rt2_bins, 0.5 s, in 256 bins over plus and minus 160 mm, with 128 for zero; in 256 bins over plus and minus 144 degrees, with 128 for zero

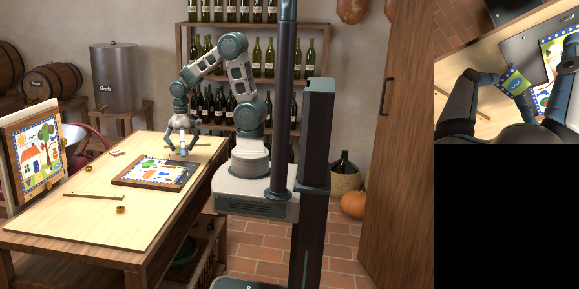R 395 -210 897, 1 -1 -100, 93 38 1, 49, tips 0 -32 157, 126 0 136, 0 37 157, -129 0 133. Base. Camera -165 1301 1510, 24 -90 -35, -97 -26 0

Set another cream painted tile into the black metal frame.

0 96 163 124 128 128 111 200 128 128 128 128 128 128 128 128 128 128 128 128 128 128 128
